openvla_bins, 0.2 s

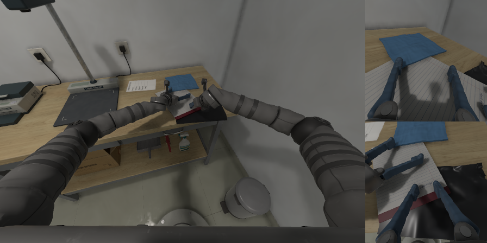R 78 -102 760, -20 1 98, 95 -22 20, 40. L -20 -194 844, 42 -42 80, 89 34 -29, 124. Camera 525, 0 -67 -74

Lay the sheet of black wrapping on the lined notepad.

128 124 123 128 128 128 83 128 123 123 128 128 128 255
